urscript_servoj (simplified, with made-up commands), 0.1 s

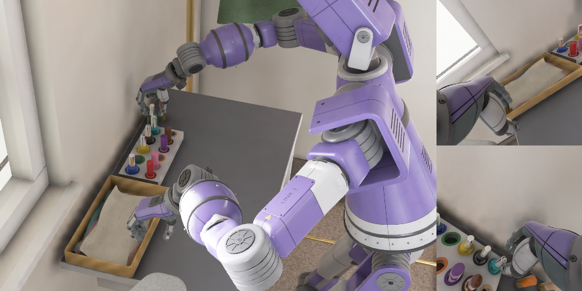R joints 81 47 -80 81 47 -48 47, 605 -258 103, 1 0 -100, 100 -1 1, 27, tips 15 26 125, 24 68 126, 6 68 126, -10 40 66. L joints 75 65 -84 124 29 -63 74, 441 215 118, 1 -1 -100, -100 0 -1, 42, tips 15 -18 124, 21 -75 125, 4 -75 125, -12 -76 122. Torso joints 494. Base. Camera 66 1254 1281, 17 -76 -63, -97 -25 4
right: servoj([1.4090, 0.8280, -1.3990, 1.4073, 0.8133, -0.8374, 0.8181])
right: rq_move(182)
right: set_thumb([0.015, 0.026, 0.125])
right: set_index([0.024, 0.068, 0.126])
right: set_middle([0.006, 0.068, 0.126])
right: set_ring([-0.010, 0.040, 0.066])
left: servoj([1.3110, 1.1263, -1.4734, 2.1567, 0.5049, -1.1010, 1.2851])
left: rq_move(144)
left: set_thumb([0.015, -0.018, 0.124])
left: set_index([0.021, -0.075, 0.125])
left: set_middle([0.004, -0.075, 0.125])
left: set_ring([-0.012, -0.076, 0.122])
set_torso([0.494])
set_base([0.000, 0.000, 0.0000])

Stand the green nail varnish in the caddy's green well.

right: servoj([1.4356, 0.8643, -1.4221, 1.4041, 0.8659, -0.7703, 0.7449])
right: rq_move(181)
right: set_middle([0.006, 0.069, 0.126])
right: set_ring([-0.010, 0.041, 0.065])
left: servoj([1.3105, 1.1254, -1.4737, 2.1562, 0.5045, -1.1016, 1.2853])
left: set_thumb([0.015, -0.018, 0.125])
left: set_index([0.021, -0.075, 0.126])
left: set_ring([-0.012, -0.075, 0.122])
